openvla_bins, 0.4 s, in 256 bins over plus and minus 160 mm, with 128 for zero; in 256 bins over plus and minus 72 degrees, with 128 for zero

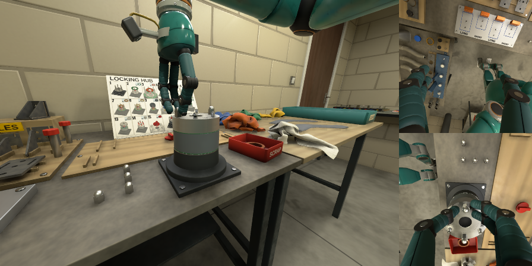R -43 -54 268, 0 97 26, -58 -21 79, 21, tips 0 -20 146, 12 17 147, -12 19 147. L -460 -191 -229, 0 96 26, 77 -17 62, 126, tips 0 75 145, 12 -74 147, -12 -74 147. Base. Head -40 15. Camera 1019, 0 -97 -26

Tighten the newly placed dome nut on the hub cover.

129 128 129 128 43 105 39 128 128 128 128 128 128 128 128 128 128 128 128 128 128 128 255 128 128 128 128 128 128 128 128 128 128 128 128 128 128
